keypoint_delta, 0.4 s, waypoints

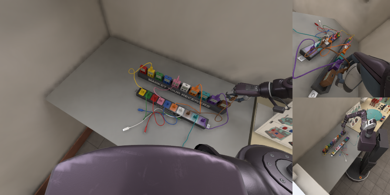R 408 506 249, -5 100 3, -87 -6 48, 3, tips 14 27 91, 16 48 92, 6 38 53, -8 36 47, -19 35 43. Base. Head 0 63. Camera 1428, 0 89 45, 100 0 0

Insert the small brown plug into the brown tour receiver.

R504512501485499494494498492t504520487i504480485m500500500r500500500l500499500 B500500500 E501500
